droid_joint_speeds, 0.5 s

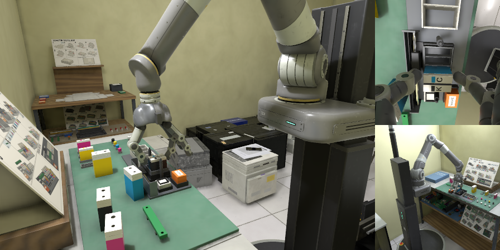R joints -30 40 -51 118 30 52 110, 511 -102 82, -2 -1 -100, -99 -14 3, 56, tips 0 -40 175, 30 108 170, 0 39 178, -30 103 172. Torso joints 778. Camera 650 628 394, -31 -91 -28, -94 33 -3

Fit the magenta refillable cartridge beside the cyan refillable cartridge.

[-0.04, -0.05, -0.06, 0.00, -0.08, 0.06, 0.03, 0.61, 0.000, 0.000, 0.002, 0.000, 0.018, -0.013, 0.000, 0.000, 0.000, 0.000, 0.024, -0.020, 0.000]
